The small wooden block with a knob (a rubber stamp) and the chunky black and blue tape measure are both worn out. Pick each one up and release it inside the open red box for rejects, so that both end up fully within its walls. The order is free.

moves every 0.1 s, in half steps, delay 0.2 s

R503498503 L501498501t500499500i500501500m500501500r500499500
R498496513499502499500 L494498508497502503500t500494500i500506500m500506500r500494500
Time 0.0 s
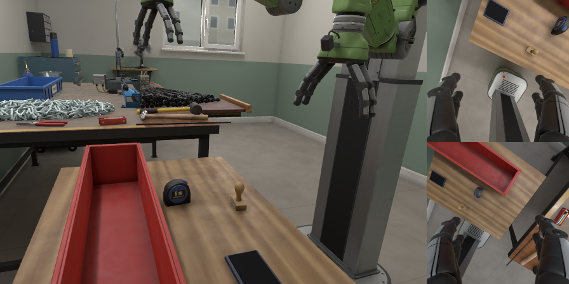C517 R457491469501600492421505560126t518426647i518574647m482574647r482426647e524437512 L564523403497600500432498573126t518574647i518426647m482426647r482574647e619485455

R490494531496508498500e491512517 L482500522493506510500t500488500i500512500m500512500r500488500e517506512
R503498503500500500500e499500499 L501498501500500500500t500489500i500511500m500511500r500489500e496502498
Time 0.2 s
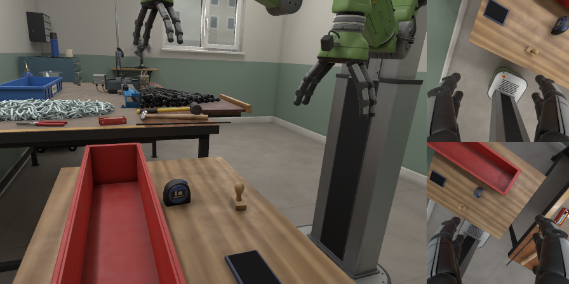C517 R457491470501600492421506561126t518426647i518574647m482574647r482426647e524437512 L564523403497600500432498573126t518573647i518427647m482427647r482573647e619485455

Lt500491500i500511500m500511500r500489500e488498490
Lt500494500i500511500m500511500r500489500
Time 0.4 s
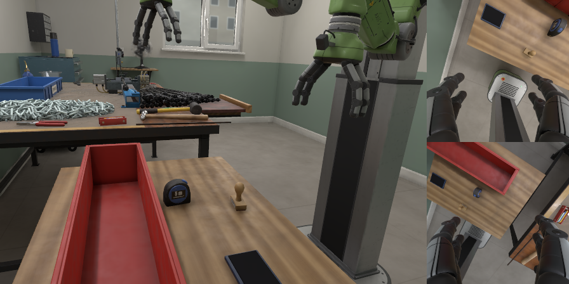C517 R456491472501600491422507562126t518426647i518574647m482574647r482426647e523438513 L563523405495600498433498574110t518563647i518437647m482437647r482563647e620485456

Lt500495500i500511500m500511500r500489500
Lt500495500i500511500m500511500r500489500
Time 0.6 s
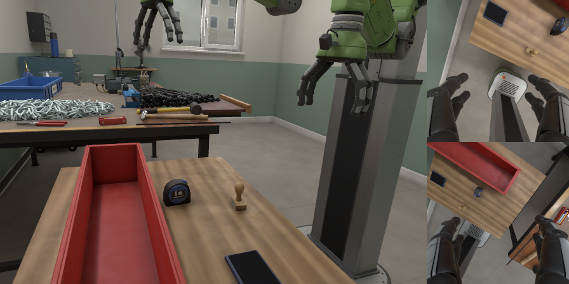C517 R457491470501600492421506561126t518426647i518574647m482574647r482426647e524437513 L564523404496600499433498574099t518558647i518443647m482443647r482557647e619485455

Lt500493500i500511500m500511500r500489500
Lt500492500i500511500m500511500r500489500
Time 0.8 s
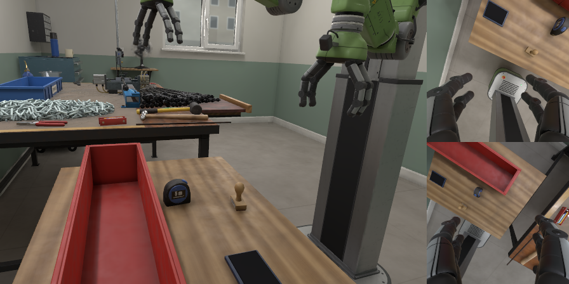C517 R457491470501600492421506561126t518426647i518574647m482574647r482426647e524437513 L564523404496600499433498574091t518556647i518449647m482449647r482551647e619485455

Lt500492500i500512500m500512500r500488500
Lt500491500i500512500m500512500r500488500
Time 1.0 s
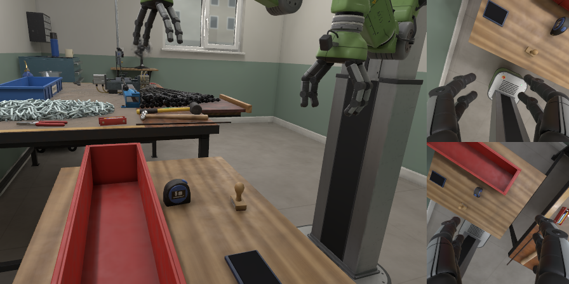C517 R457491470501600492421506561126t518426647i518574647m482574647r482426647e524437513 L564523404496600499433498574077t518550647i518457647m482457647r482543647e619485455

Lt500491500i500505500m500505500r500495500
Lt500492500i500505500m500505500r500495500
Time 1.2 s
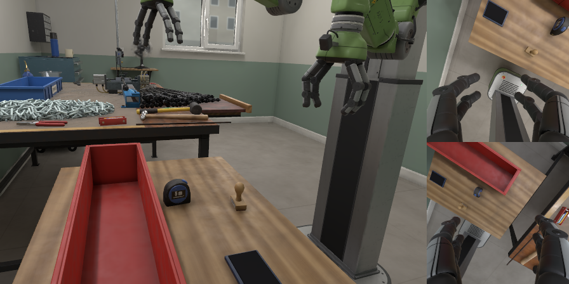C517 R457491470501600492421506561126t518426647i518574647m482574647r482426647e524437513 L564523404496600499433498574068t518546647i518462647m482462647r482538647e619485455

Lt500489500
Lt500496499i500509498m500509498r500491498
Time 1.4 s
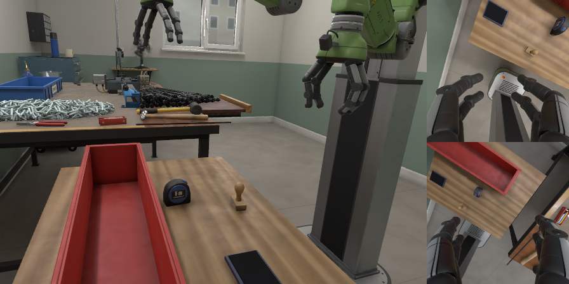C517 R457491470501600492421506561126t518426647i518574647m482574647r482426647e524437513 L564523404496600499433498574057t518539647i518466647m482466647r482534647e619485455

Lt500485496i500524493m500524493r500476493
R501498504 L499498501t500497500i500502500m500502500r500498500
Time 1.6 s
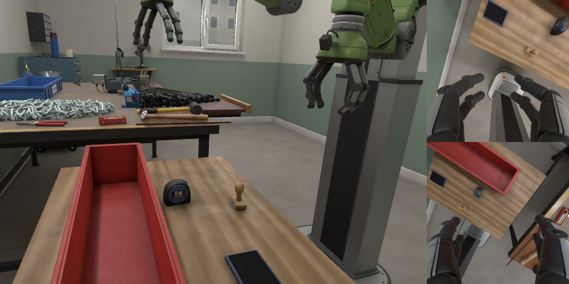C517 R457491470501600492421506561126t518426647i518574647m482574647r482426647e524437513 L564523404496600499433498574047t518533647i518470647m482470647r482530647e619485455

R494496517497504500500 L486498494499500501500t500500501i500492502m500492502r500508502
R488494531494508500500e492520518 L468496486497502503500e478496479
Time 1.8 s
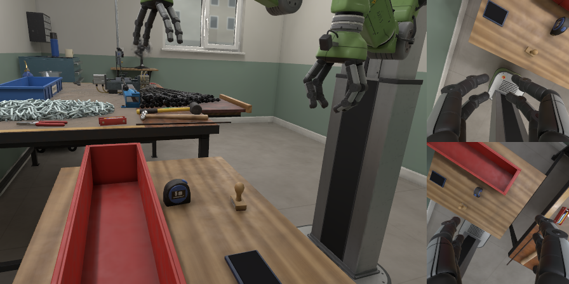C517 R457491470501600492421506561126t518426647i518574647m482574647r482426647e524437513 L564523404496600499433498574030t518527645i518482643m482482643r482518643e619485455

R484494536494510500500 L444492478497504506500
R486498535496510498500e494510511 L423488476494504508500e456492462
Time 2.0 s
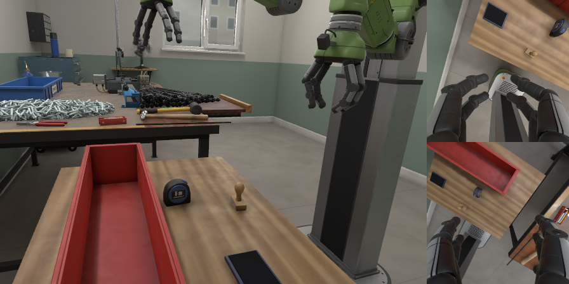C517 R456490472501600490422507562126t518426647i518574647m482574647r482426647e523437514 L561523403496600499433498574041t518530646i518473646m482473646r482527646e618485454

R492498521e493498510 L408492492491506511500e459502470
L403496516490508515500e469510485
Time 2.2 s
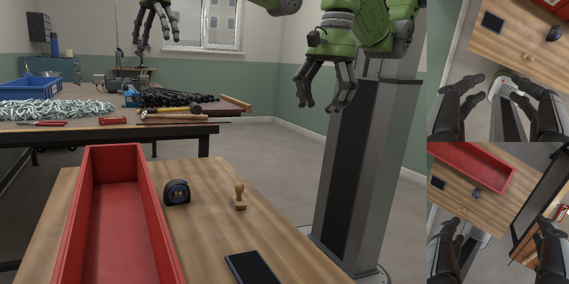C517 R454490477501599488425509566126t518426647i518574647m482574647r482426647e522440517 L552521399493600497434498575045t518531647i518470647m482470647r482530647e612484449

L417500549486510521500
L435504577483514526500
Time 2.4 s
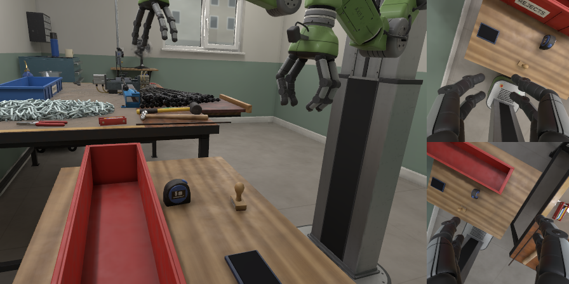C517 R453490478501599488426509566126t518426647i518574647m482574647r482426647e522440517 L541521400488599494437498577045t518531647i518469647m482469647r482531647e608485447

L451512594482514528500
R504498504 L464520599481514529500
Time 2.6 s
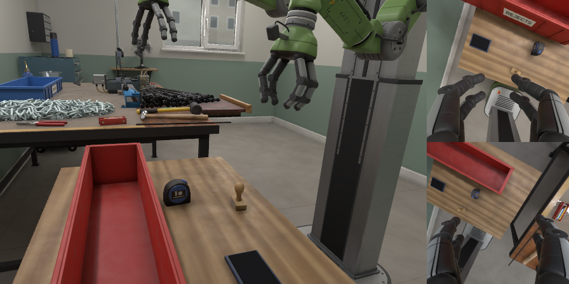C517 R453490477501599488426509566126t518426647i518574647m482574647r482426647e522440517 L533522408480597488441497580045t518531647i518469647m482469647r482531647e610488449

L477526587479518533500
L490530569477520535500
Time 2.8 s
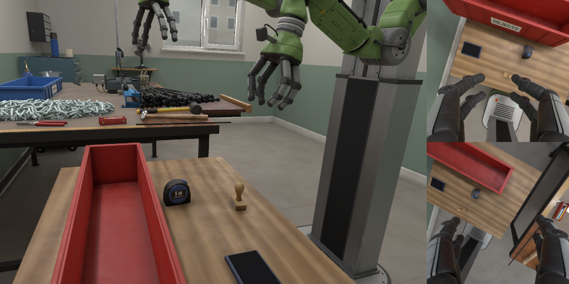C517 R453490478501599488426509566126t518426647i518574647m482574647r482426647e522440517 L528524418470594482445498583045t518531647i518469647m482469647r482531647e617490452

L502528550480518532500
L509526536485514528500
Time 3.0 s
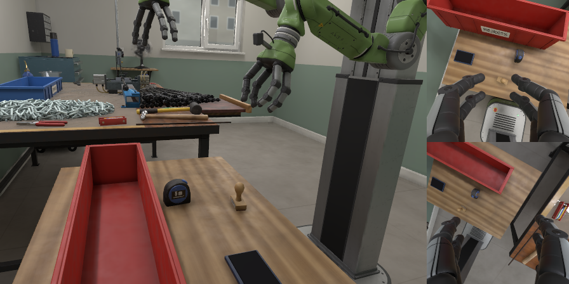C517 R453490478501599488426509566126t518426647i518574647m482574647r482426647e522440517 L526526424460589479450499587045t518531647i518469647m482469647r482531647e621492453

L510520523491510519500
L508514514494508514500
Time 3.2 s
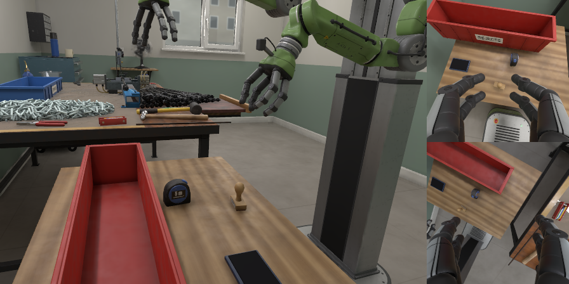C517 R453490478501599488426509566126t518426647i518574647m482574647r482426647e522440517 L526530429448581475456500590045t518531647i518469647m482469647r482531647e635492454

L507506507
hold
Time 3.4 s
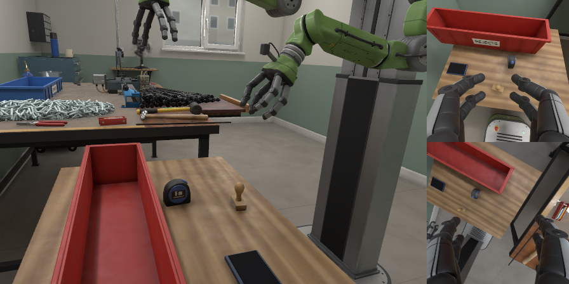C517 R453490478501599488426509566126t518426647i518574647m482574647r482426647e522440517 L527531431444579474458500591045t518531647i518469647m482469647r482531647e637492454

hold
hold
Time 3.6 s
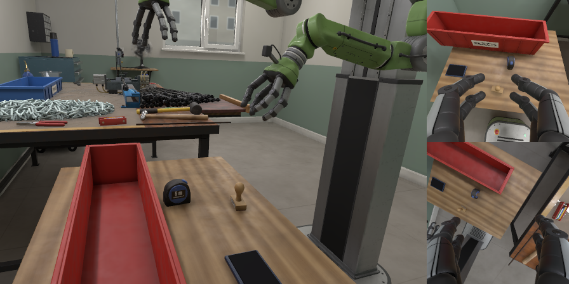C517 R453490478501599488426509566126t518426647i518574647m482574647r482426647e522440517 L527531431442578474459500591045t518531647i518469647m482469647r482531647e640492454

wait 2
R504498502
R506496503 L504498502
hold
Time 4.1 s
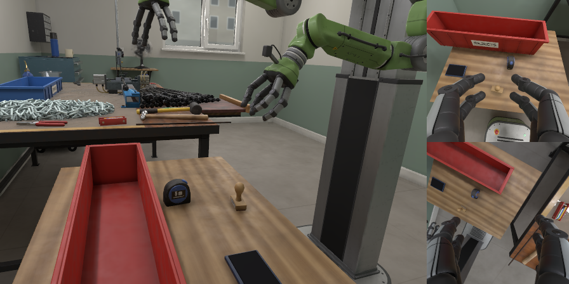C517 R453490478501599488426509566126t518426647i518574647m482574647r482426647e522440517 L527531431442578474459500591045t518531647i518469647m482469647r482531647e640492454

hold
hold
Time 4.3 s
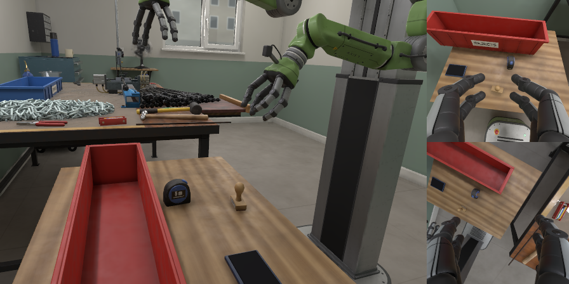C517 R454489478501599488426509566126t518426647i518574647m482574647r482426647e522440517 L527531431442578474459500591045t518531647i518469647m482469647r482531647e640492454

R501502501 L501502501
R501512501e497510500 L501510501e497516500
R503524500e497524500 L501524501e497530500
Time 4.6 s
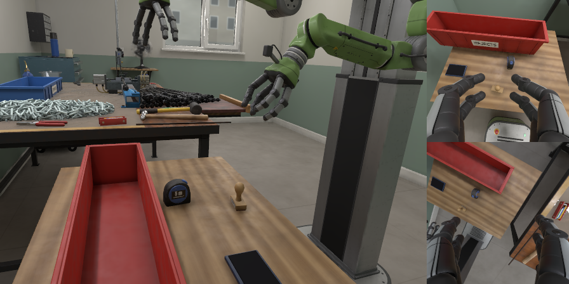C517 R454489478501599488426509566126t518426647i518574647m482574647r482426647e522440517 L527531431442578474459500591045t518531647i518469647m482469647r482531647e640492454

R503534500e499536499 L500536500e497542500
R501544501e497546500 L500546500e497550500
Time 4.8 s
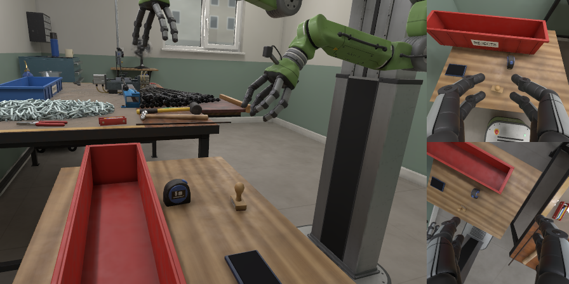C517 R453491478501599488426509566126t518426647i518574647m482574647r482426647e522441517 L527532431442578474459500591045t518531647i518469647m482469647r482531647e640493454

R501554501e497552500 L503554500e500552500
R501558501e499554499 L501558501e500548500
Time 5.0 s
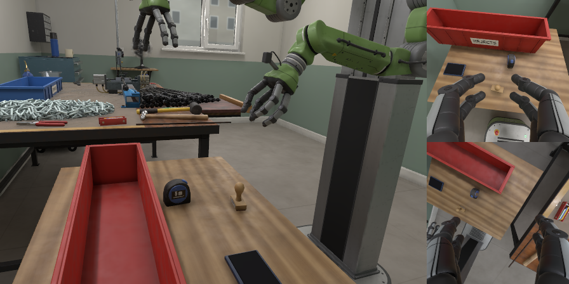C517 R454496478501599488426509566126t518426647i518574647m482574647r482426647e522447517 L527538431442578474459500591045t518531647i518469647m482469647r482531647e640500454

R503550500e499550499 L501552501e499546499
R504546502e499546499 L501544501e499546499
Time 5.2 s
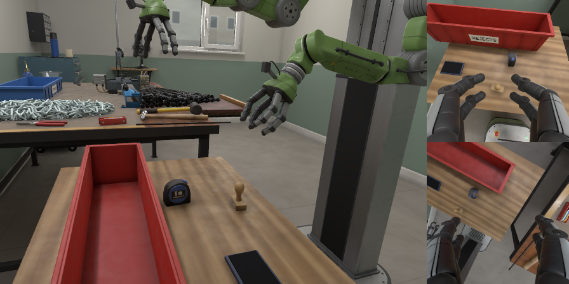C517 R453501478501599488426509566126t518426647i518574647m482574647r482426647e522450517 L527542431442577474459500591045t518531647i518469647m482469647r482531647e640503454

R503542503e497544500 L503540500e499546499
R501542501e497544500 L503542500e499546499
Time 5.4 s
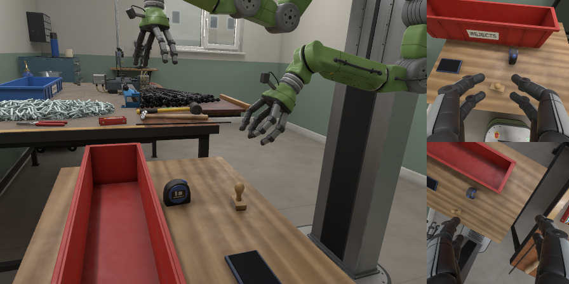C517 R453507478501599488426509566126t518426647i518574647m482574647r482426647e522456517 L527549431442578474459500591045t518531647i518469647m482469647r482531647e640508454

R501542501e497544500 L501544501e497546500
R503544500e499544499 L501546501e499546499
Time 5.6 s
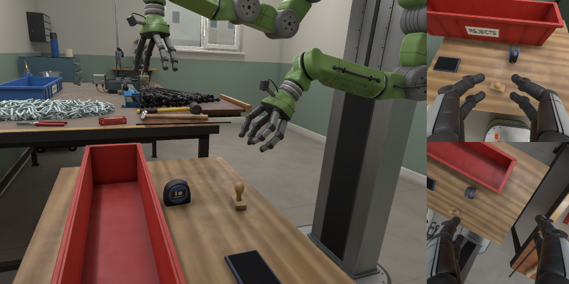C517 R453513478501599488426509566126t518426647i518574647m482574647r482426647e522463517 L527554431442578474459500591045t518531647i518469647m482469647r482531647e640515454

R503544500e499544499 L501544501e499546499
R501542501e497544500 L501542501e497546500
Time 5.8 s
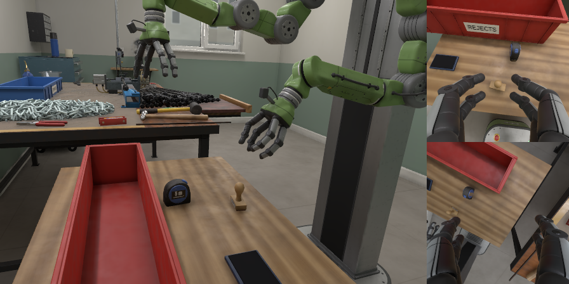C517 R453516478501599488426509566126t518426647i518574647m482574647r482426647e522466517 L527558431442578474459500591045t518531647i518469647m482469647r482531647e640518454

R501536501e497540500 L503536500e497546500
R501524501e497530500 L501524499e497538500
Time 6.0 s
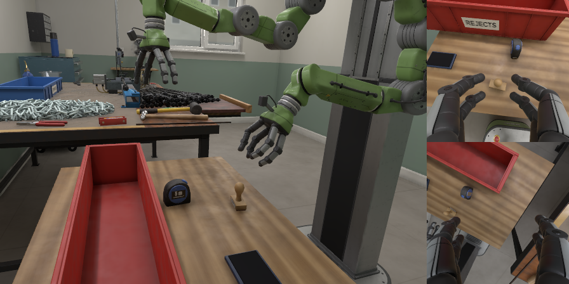C517 R453523478501599488426509566126t518426647i518574647m482574647r482426647e522473517 L527565431442578474459500591045t518531647i518469647m482469647r482531647e640525454

L501510501
hold
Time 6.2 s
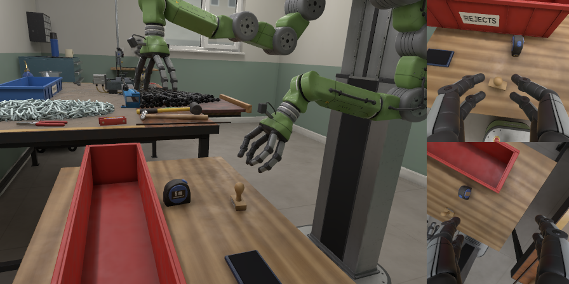C517 R453526478501599488426509566126t518426647i518574647m482574647r482426647e522475517 L527568431442578474459500591045t518531647i518469647m482469647r482531647e640528454

L501500501
R504502502
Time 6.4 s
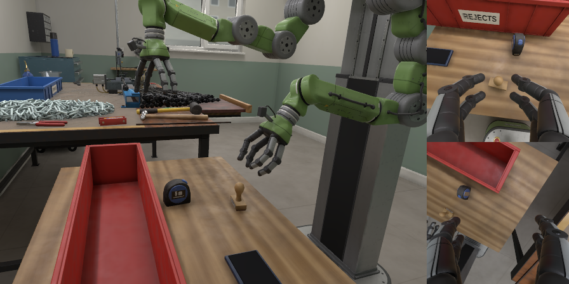C517 R453527478501599488426509566126t518426647i518574647m482574647r482426647e522477517 L527569431442577474459500591045t518531647i518469647m482469647r482531647e640530454

hold
hold
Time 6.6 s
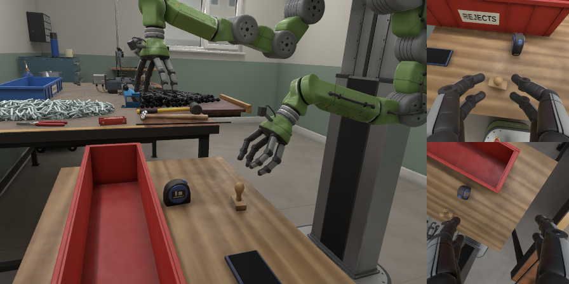C517 R453527478501599488426509566126t518426647i518574647m482574647r482426647e522477517 L527569431442577474459500591045t518531647i518469647m482469647r482531647e640530454

L497512500
L492528497t500498500i500502500m500502500r500498500
